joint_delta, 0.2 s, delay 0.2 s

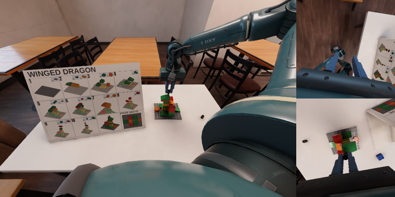R joints -35 124 23 110 -68 66 62, 413 -348 161, 0 0 -100, 50 87 0, 14. L joints 5 131 -2 129 -54 69 -96, 307 338 246, 0 0 -100, 82 -58 0, 40. Torso joints 313. Base. Head -30 44. Camera 101 -41 505, 63 -36 -69, -50 -87 0

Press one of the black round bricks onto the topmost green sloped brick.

R490500496501493488502486 B500500500 E500500
